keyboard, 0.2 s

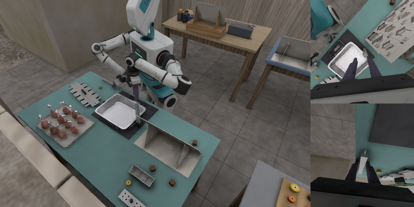R -380 1073 1333, -57 71 42, -60 0 -80, 30. L -127 792 881, 0 100 0, 30 0 -95, 38. Base. Camera 1091, 0 70 71, 100 1 0

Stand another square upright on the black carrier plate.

R> x30
